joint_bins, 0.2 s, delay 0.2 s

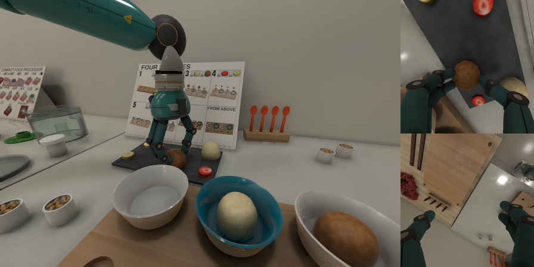R joints 62 135 -38 114 -62 89 70, 272 -503 346, 20 -17 -97, -47 85 -25, 112, tips 0 -65 145, 12 64 147, -12 63 147. L joints 92 54 -90 96 -85 73 29, 476 166 47, 0 -1 -100, 87 -50 0, 38, tips 0 28 145, 12 -28 147, -12 -27 147. Torso joints 486. Base. Head 16 22. Camera 198 25 221, 89 25 -37, 27 -96 0

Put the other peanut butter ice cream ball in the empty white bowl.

128 128 128 128 128 128 128 228 128 128 128 128 128 128 128 128 128 133 131 131 129 133 134 127 46 128 128 128 128 128 128 128 128 128 128 128 128 128 128 128
